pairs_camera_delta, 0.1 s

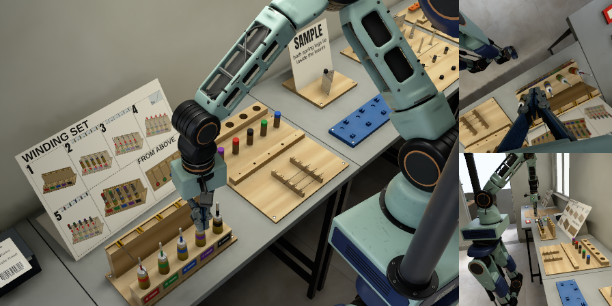R -60 148 1073, 0 71 70, -88 32 -34, 0. Base. Camera 1049, 1 -72 -70

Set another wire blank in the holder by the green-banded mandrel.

position x=-33 y=+27 z=-10 rotation rx=+0.1 ry=-6.4 rz=-6.3 | base forward=+0 left=+0 turn_left=+0.0
